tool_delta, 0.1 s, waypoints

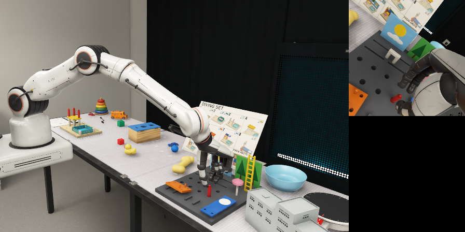R 148 499 984, -1 100 0, 73 0 69, 26, tips 21 42 176, 34 90 178, 9 90 178, -14 57 94, -30 56 85. Base. Camera 587, 1 25 97, 100 -3 0

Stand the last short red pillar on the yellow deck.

R499501510500500500501t500499500m500500500r500501499l500500500 B500500500
